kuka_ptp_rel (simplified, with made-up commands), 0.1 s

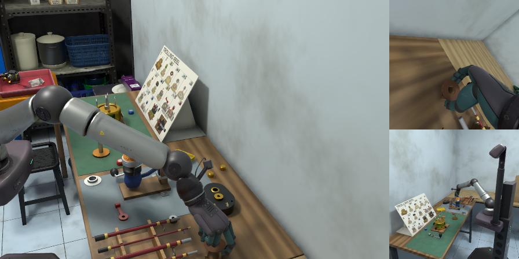R joints 26 60 9 50 -29 36 33, 748 -298 37, 0 0 -100, 78 -62 1, 52, tips 15 13 125, 24 80 125, 6 80 125, -10 41 59, -21 40 54. Torso joints 576. Base. Camera 639 -1053 794, 5 88 -48, 100 -5 3

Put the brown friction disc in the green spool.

PTP_REL {A1 -0.16, A2 -3.03, A3 1.25, A4 3.68, A5 0.23, A6 -0.82, A7 -1.70}
GRIP(37.7)
